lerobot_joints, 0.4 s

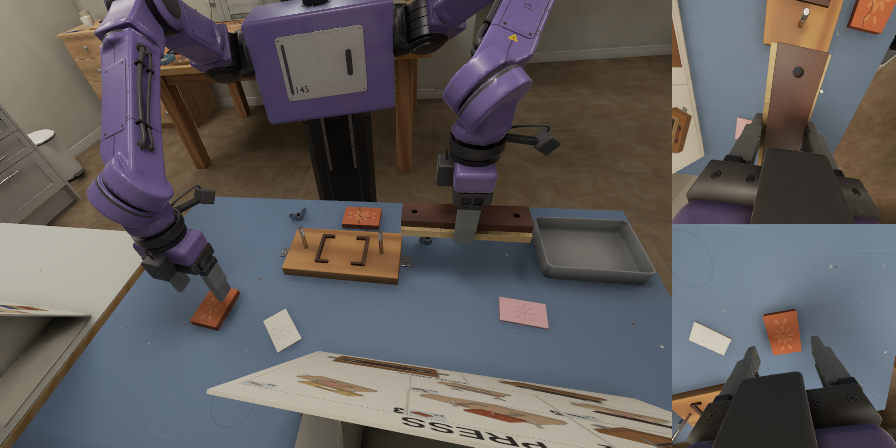R joints 129 3 7 70 11 -70 43, 616 -229 71, 0 0 -100, -31 -95 0, 74. L joints 130 29 40 85 -27 -84 -46, 569 214 118, 0 0 -100, -98 22 0, 57. Torso joints 673. Base. Camera 953 61 508, -72 -9 -69, 1 99 -14
{"right_j1.pos": 128.6, "right_j2.pos": 3.1, "right_j3.pos": 7.0, "right_j4.pos": 69.9, "right_j5.pos": 10.8, "right_j6.pos": -69.7, "right_j7.pos": 43.3, "right_grip.pos": 79, "left_j1.pos": 130.0, "left_j2.pos": 29.0, "left_j3.pos": 40.1, "left_j4.pos": 84.5, "left_j5.pos": -26.7, "left_j6.pos": -83.7, "left_j7.pos": -45.7, "left_grip.pos": 61, "t1.pos": 672.7, "forward.pos": 0.0, "left.pos": 0.0, "turn_left.pos": 0.0}

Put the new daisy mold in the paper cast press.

{"right_j1.pos": 127.6, "right_j2.pos": 2.9, "right_j3.pos": 6.8, "right_j4.pos": 70.0, "right_j5.pos": 10.5, "right_j6.pos": -68.4, "right_j7.pos": 43.0, "right_grip.pos": 79, "left_j1.pos": 130.0, "left_j2.pos": 29.0, "left_j3.pos": 40.1, "left_j4.pos": 84.5, "left_j5.pos": -26.6, "left_j6.pos": -83.8, "left_j7.pos": -45.6, "left_grip.pos": 50, "t1.pos": 672.7, "forward.pos": 0.1, "left.pos": 0.0, "turn_left.pos": 0.0}
